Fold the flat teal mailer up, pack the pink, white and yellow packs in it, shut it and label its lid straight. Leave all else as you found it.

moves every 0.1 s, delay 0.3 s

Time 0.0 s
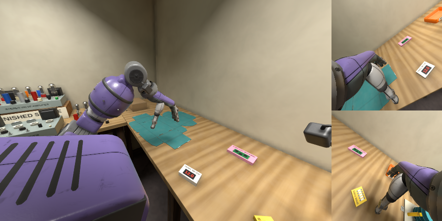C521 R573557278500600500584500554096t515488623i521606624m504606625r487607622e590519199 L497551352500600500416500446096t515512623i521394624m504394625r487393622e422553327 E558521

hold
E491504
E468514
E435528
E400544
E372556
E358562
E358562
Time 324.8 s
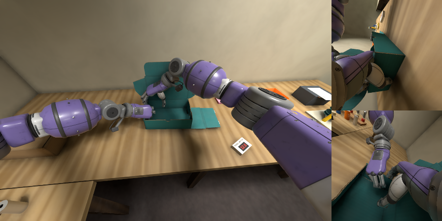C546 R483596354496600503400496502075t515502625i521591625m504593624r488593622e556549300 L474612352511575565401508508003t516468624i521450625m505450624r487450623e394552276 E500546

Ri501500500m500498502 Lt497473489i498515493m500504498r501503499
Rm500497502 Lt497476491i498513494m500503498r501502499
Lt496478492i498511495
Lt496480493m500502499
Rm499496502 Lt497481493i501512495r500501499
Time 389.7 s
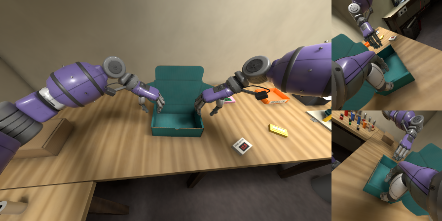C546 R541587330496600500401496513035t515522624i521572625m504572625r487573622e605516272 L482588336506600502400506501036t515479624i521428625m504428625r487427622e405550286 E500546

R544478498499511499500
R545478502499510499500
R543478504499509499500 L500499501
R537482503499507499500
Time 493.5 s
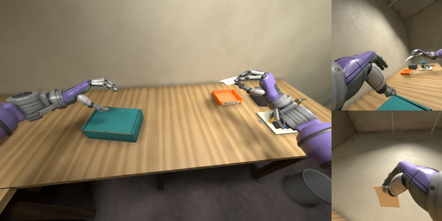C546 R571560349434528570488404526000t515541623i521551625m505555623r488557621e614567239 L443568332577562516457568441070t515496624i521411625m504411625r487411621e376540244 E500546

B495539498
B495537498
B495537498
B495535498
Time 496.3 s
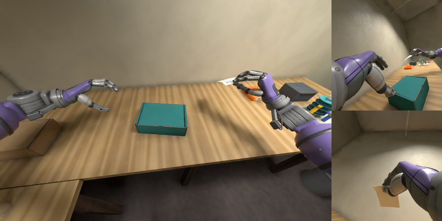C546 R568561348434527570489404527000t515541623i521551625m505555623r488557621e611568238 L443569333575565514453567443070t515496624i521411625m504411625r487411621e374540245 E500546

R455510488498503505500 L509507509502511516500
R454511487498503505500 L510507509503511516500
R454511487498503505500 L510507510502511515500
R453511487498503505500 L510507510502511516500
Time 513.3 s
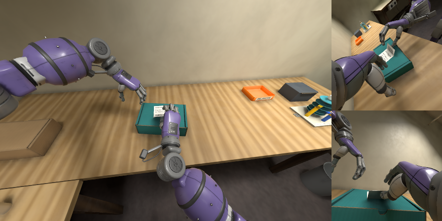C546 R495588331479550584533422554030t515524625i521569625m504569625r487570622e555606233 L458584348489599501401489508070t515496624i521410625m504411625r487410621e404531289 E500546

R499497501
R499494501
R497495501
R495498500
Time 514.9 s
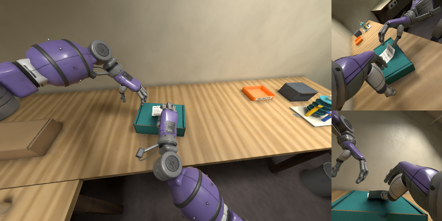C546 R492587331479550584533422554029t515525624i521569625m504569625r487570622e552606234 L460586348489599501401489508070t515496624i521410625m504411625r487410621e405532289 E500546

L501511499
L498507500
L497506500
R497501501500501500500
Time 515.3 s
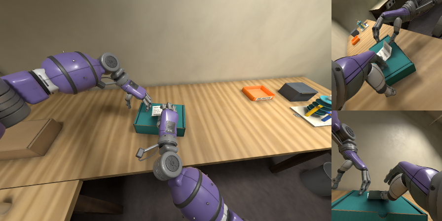C546 R492587331479550584533422554030t515524625i521569625m504569625r487570622e552606234 L463595347489599501401489509070t515496624i521410625m504411625r487410621e406536290 E500546

R495501501500502500500t501500500 Lm500500501
R494500500500503500500
R494500500t503499500 Lm500500502
R494500500500502500500 Lm500499502
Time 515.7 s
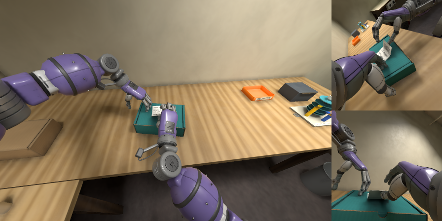C546 R492587332479550584533422554030t514525625i521569625m504569625r487570622e551606234 L463595347491600501401491509070t515496624i521410625m504411624r487410621e406537290 E500546

R494500501500502500500t504498500e493499503
R496500501500502500500t504497500e496499503
Rt504497500
Lm499497502
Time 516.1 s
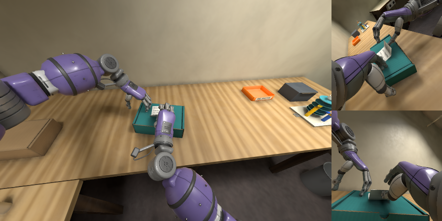C546 R490587331482549585535422552028t514526624i521569625m504569625r487570622e548607234 L463595347491600502401491509069t515496624i521411625m504412625r487410621e406537290 E500546

Lm499496502
Rt499500500 Lm499495502
Rt498501500
R500501501500497499500t498504500i500495500m500495500r500494500
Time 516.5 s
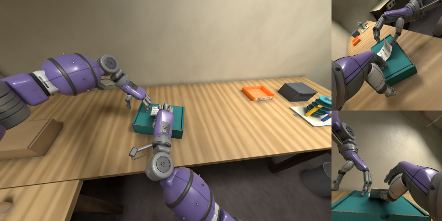C546 R489587332483549585535422552031t517523624i521569625m504569625r487570622e547606235 L463595347491600502401491509069t515496624i521411625m504413625r487410621e406537290 E500546

R499501501499492497500 Lm499494501
R500502501498488495500t499504500i500494500m500495500r500494500
R500502501498486495500t500504500i500494500m500495500r500494500
R500502501498486495500i500494500m500495500r500494500 Lm499494501
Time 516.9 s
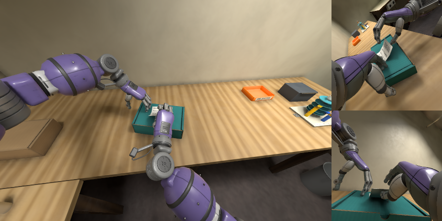C546 R489587332482550585533422553026t515525624i521566626m504567625r487566622e548606235 L463595347491600502401491509069t515496624i521411625m504412625r487410621e406537290 E500546

R500502501498486495500t500504500i500494500m500495500r500494500
R501502501498487495500t500504500i500494500m500495500r500494500 Lm499493502
R501502501499487495500t500504500i500494500m500495500r500494500
R501502500499489496500t500504501i500494500m500495500r500495500
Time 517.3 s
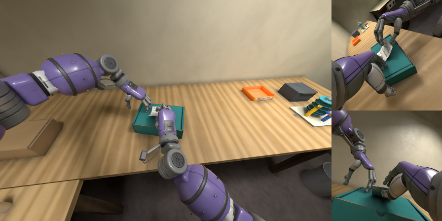C546 R488588331470554579517422560015t515530624i521559626m504560625r487559622e557605237 L463595347491600502401491509070t515496624i521411625m504412625r487410621e406537290 E500546

R500503499t500504500m500495499
R500503499t500505500m500496500 Lm499492501
R500503498t500506500m500497500
R500503499t500506500
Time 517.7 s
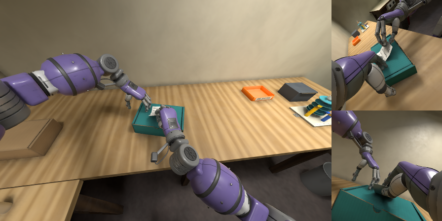C546 R489589331461557572501422563004t515534625i521552626m504554626r487552622e568602242 L463595347491600502401491509070t515496624i521411625m504412625r487410621e406537290 E500546

Rt500504499i500497499r500499500
Rt500507497i500493497m500497498r500496500 Lm498492501
Rt501512495i499490496m500496497
Rt501516494i499490496m500495497 Lm499491501
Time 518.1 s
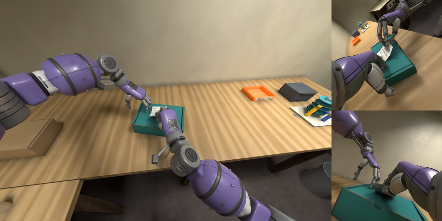C546 R488590330461557572501422563000t515538625i521552626m504552626r487551622e569601241 L463595347491600502401491509070t515496624i521411625m504412625r487410621e406537290 E500546

Rm500496498
hold
Rt502514495
hold
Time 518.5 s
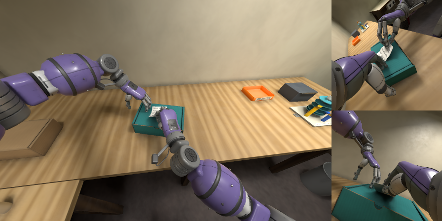C546 R488590330461557572501422563000t515539624i522550625m504551625r487547622e569602241 L463595347491600502401491509070t515496624i521411625m504411625r487410621e406537290 E500546

R500498501501500500500e503499503
R500494503504500499500 Lm499491502
R500490504507500499500
R500488505508500500500 Lm498490502
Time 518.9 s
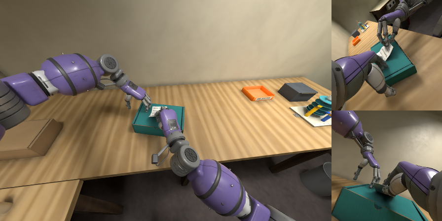C546 R488590330461557572501422562000t515539624i522550625m504551625r487547622e569601241 L462595347491600502401491509070t515496624i521411625m504411625r487410621e406537290 E500546

R501488505509500500500
R501489505509500500500
R501489505509500500500 Lm499490501
R501489504509501500500
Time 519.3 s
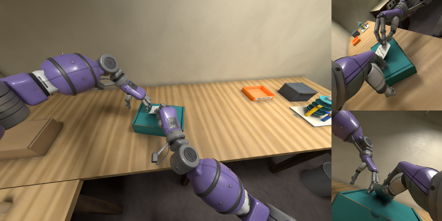C546 R488586332461550577501417555000t515539624i522550625m504551625r487547622e569601242 L462595347491600502401491509070t515496624i521411625m504411626r487410621e406537290 E500546

R501489503510503500500
R501490502510504500500
R501493500508505500500 Lm499489501
R501498499506508499500e489504495
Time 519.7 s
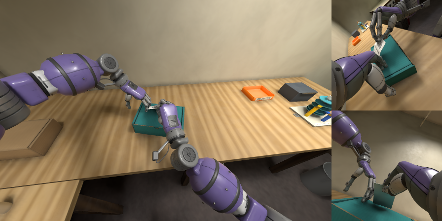C546 R489580333462540583501410544000t515539624i522550625m504551625r487547622e567602241 L462595347491600502401491509070t515496624i521411625m504411626r487410621e406537290 E500546

R500501498504508500500
R500501499502504500500
Lm499489500
R501501502
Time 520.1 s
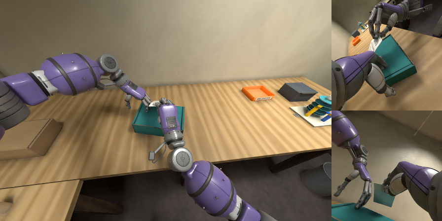C546 R489578333470531590504406533000t515539624i522550625m504551625r487547622e563604238 L462595347491600502401491509070t515496624i521411625m504411626r487410621e406537290 E500546

Ri498490496
R500504501500499501500
R501509501499498504500
R502514502498498505500 Lm499490501
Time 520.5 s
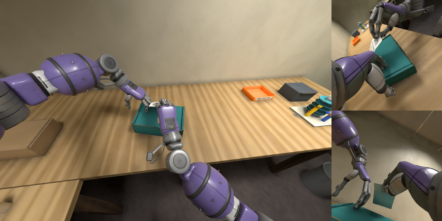C546 R489578333472530591504405532000t515539624i522550625m504551625r487547622e561604238 L462595347491600502401491509070t515496624i521411625m504411625r487410621e406537290 E500546

R502515501498498505500
R501515500496499503500
R500514498494500502500 Lm499490502
R499510498495500501500
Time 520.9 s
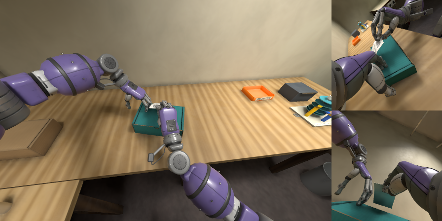C546 R490581333468529590508406534000t515539624i521550625m504551625r487547622e562604237 L462595347491600502401491509070t515496624i521411625m504410625r487410621e406537290 E500546

R500505499
hold
hold
hold
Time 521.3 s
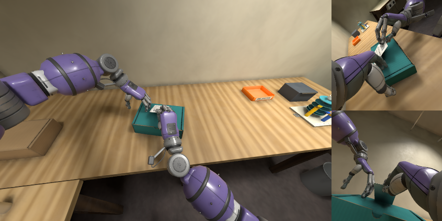C546 R489586332467534588511409539000t515539624i521550625m504551625r487547622e562605235 L462595347491600502401491509070t515496624i521411625m504410625r487410621e406537290 E500546

R499504499496501501500
R499508498493501501500
R499508498491501501500
R500508499491500501500
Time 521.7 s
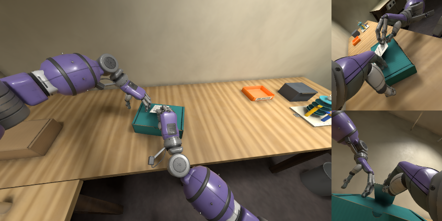C546 R490587332467534588511409540000t515539624i521550625m504551625r487547622e562604235 L462595347491600502401491509070t515496624i521411625m504410625r487410621e406537290 E500546

R500507499491500502500
R500507499490500502500
R499506500490500501500
R500506502490500501500
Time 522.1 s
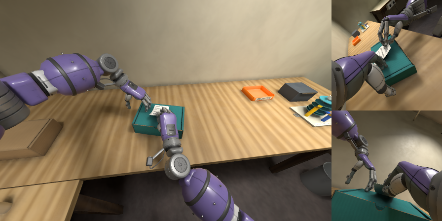C546 R489590331467544583513415550000t515539624i521550625m504551625r487547622e560605233 L462595347491600502401491509070t515496624i521411625m504410625r487410621e406537290 E500546

R500506502491500501500
R501506502491500501500r501498499
R500505502494500501500
Rr501495497
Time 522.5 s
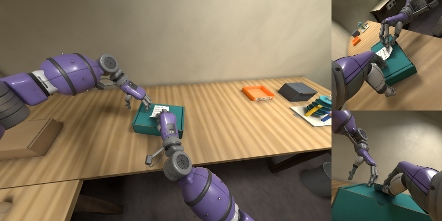C546 R489593331466555576515423562000t515539624i521550625m504551625r487548622e560605233 L462595347491600502401491509070t515496624i521411625m504411625r487410621e406537290 E500546

hold
hold
L499502501499503502500
L500498502499505502500
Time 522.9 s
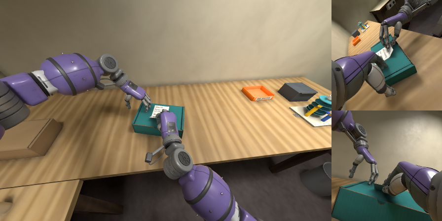C546 R489594331465559573515427566000t515539624i521549625m504551625r487549622e560605235 L462595347491600502401491509070t515496624i521411625m504410625r487410621e406537290 E500546

L507494502499505502500m499491500
L515491501
L520492500m501505499
L522497499m501509499
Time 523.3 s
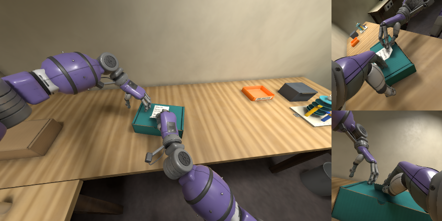C546 R489594330465559573515427566000t515539624i521549625m504551625r487549622e560605234 L462594347490600502401490513074t515496624i521411625m503403627r487410621e407537290 E500546

L522500498
L521502498m500504500
L518505498
L516509498
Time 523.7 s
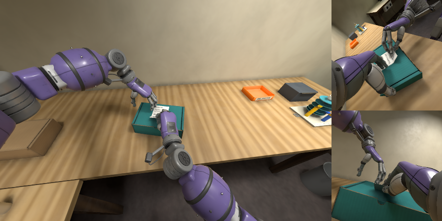C546 R489594330465559573515427566000t515539624i521549625m504551625r487549622e560605234 L470592347489599501402489515072t515496624i521411625m504408625r487410621e411535293 E500546

L508510499
L501510500
L497509501
L496511501
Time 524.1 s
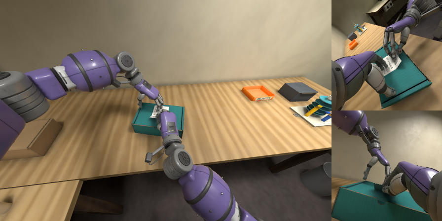C546 R489594330465559573515427566000t515539624i521549625m504551625r487549622e559605234 L478594346489599501402489515070t515496624i521411625m504410625r487410621e415536295 E500546

L496512501
Rt501513495r502494497 L496513501
L496513501
hold
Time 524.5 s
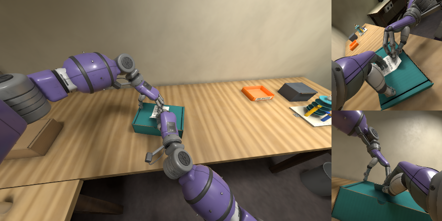C546 R489594331465559573515427566000t515539624i521549625m504551625r487549622e559605235 L478595346491600502402491515071t515496624i521411625m504410625r487410621e415537295 E500546

hold
R501502502t501507498i500496499m500498500r500497499
R501501503t500501500i500501500m500500501r499500500 Li499500501m500501501
R501500504t500499500m500501500r500501500
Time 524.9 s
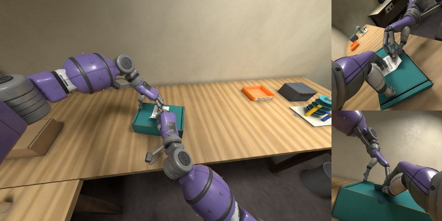C546 R489594331465559573515427566000t515539624i521549625m504551625r488549622e560605235 L478595346493600501401493515071t515496624i521411625m504410625r487410621e414538295 E500546

R501499505t500498500i500502500m500502499r500502500
R501498505t500498500i500502500m500503499r500503500 Lm500501501
R501498505t500497500i500503500m500503500r500503500
R501498505t499490500i500511500m500509500r501508499
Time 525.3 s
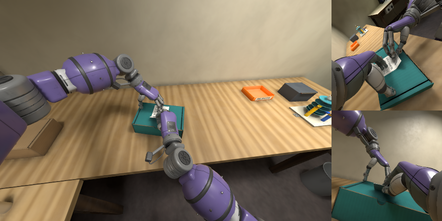C546 R489594331465559573515427567000t515538625i521550625m504552625r487550622e560605235 L478595346493600501401493515071t515496624i521411625m504410625r487410621e414538295 E500546

R501498505t499483499i500517500m500514500r501512499
R501498504t498483499i500513500r501509499
R500498502499500500500t498487499i500507500r500510500
R499499492493500501500 Lm500501501
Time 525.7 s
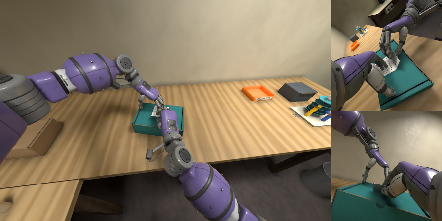C546 R489592332465559573515427567011t516532624i521558625m504559625r487557622e560605236 L478595346493600501401493515070t515496624i521411626m504410625r487410621e414538295 E500546

R497499481488500502500
R496498477490500502500t499497500e499501495
R496496481495499501500e500501494 Li498502500
R497496487t503496501e501500495
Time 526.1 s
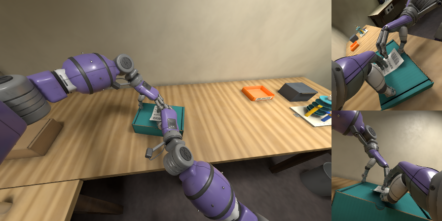C546 R490592331465563570516431570033t513520623i521568625m504568625r488568621e559605237 L478595346493600501401493516071t515496624i522410626m505411625r487410621e414538294 E500546

Rt505497501 Li497503500m498500502
Rt502503501 Lm498500502
Rt501507500
R500501502 L496513502500499504500i499503501m498500502
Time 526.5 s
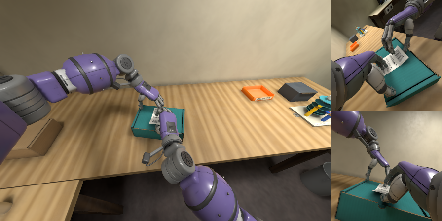C546 R488591325464566565517436575035t515518624i521568625m504568625r488569621e559605235 L478595346493600501401493516071t515496624i521409625m505411625r487410621e414538295 E500546

Rt500504500
R500501502 Li499504500
R499502503
hold
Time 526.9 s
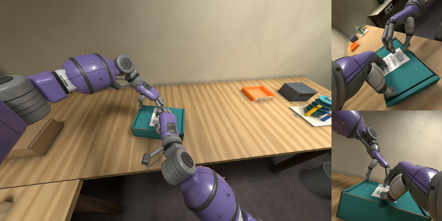C546 R488591325464567565517436575029t516524624i521568625m504568625r488569621e559605235 L478595346493600501401493515070t515496624i520410626m505411625r487410621e414538295 E500546

Li500503500
Lm497498501
hold
R501496501t499498500i500502500m500502500r500502500 L496510502m497498502
R504488498 L498506502500498504500
R514484496500500498500t500494500i500506500m500506500r500506500 L499501502i501504501
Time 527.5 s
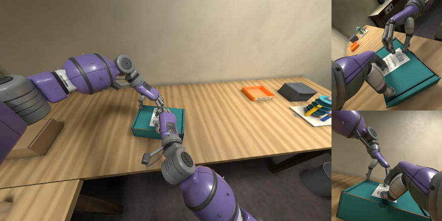C546 R488592325464567565517436575028t516525624i521568625m504568625r488569621e559605235 L478595346493600501401493515070t515496624i520411625m505412625r487410621e414538295 E500546

R529487496500499495500t500491500i500510500m500510500r500509500 L500497502m497498502
R543491496500498493500t500492500r500508500e546487501 L501494496i501498500m498498501
R550493495500498491500e556480499 L502490487500499502500
R552493495500498491500t500497500i500502500r500502500e558474496 L500490478m502501499
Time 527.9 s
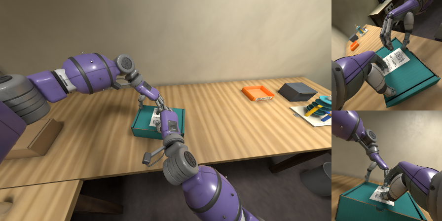C546 R490588324464567565516436575034t515522624i521571625m504571625r488572622e560605235 L478595346492600501401492515069t515496624i520413626m503411626r487410621e414538295 E500546

R553493498500498491500t500494500i500505500m500505500r500505500e559468494 L499493472
R552496503500498492500r500505500e557463493 L499499471m502501499
R553496507500498492500e555456491 L500501471m501500499e482495489
R554497506500498492500e553449487 L499505474
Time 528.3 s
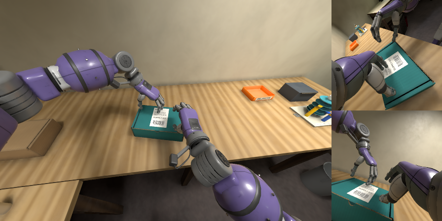C546 R510584322471571564507434575050t515514624i521579625m504579625r488580621e581597235 L478591341490599502401490513070t515496624i521411626m502410627r487410621e411535293 E500546

R554496501500499493500e549442481 L499510480
R549496497500499493500 L499514488
R538496495500499494500 L499511495
R524499495500499496500 L498509499
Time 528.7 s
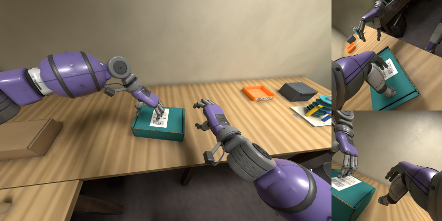C546 R531582323477574563497434575059t515509624i521584625m504584625r488585621e604580231 L478591329490599502401489513070t515496624i521411626m504411625r487410621e403533288 E500546

R511500498 L498507500
L497507500
hold
Li500499500
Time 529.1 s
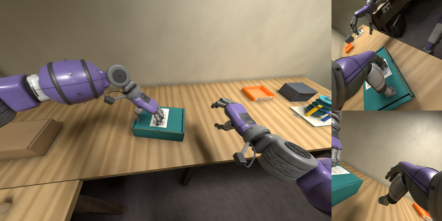C546 R548581321481575563490435575060t515509624i521584625m504584625r488585621e617559224 L478595326490599501401490513070t515496624i521411626m504411625r487410621e402535287 E500546

hold
Lm500501502
hold
hold
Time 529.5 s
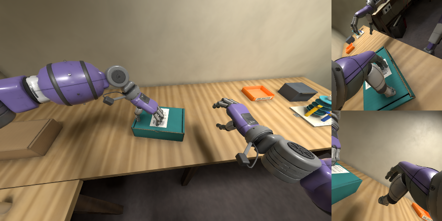C546 R549581322481575563490435575060t515509624i521584625m504584625r488585621e617559223 L477596327491600502401491513071t515496624i521411625m504410624r487410621e401536287 E500546

hold
L499501500
L500495500
R500500500 L496484501m500501501
L490474502500499501500
L475476503500494499500m500500499
L462483504500489498500
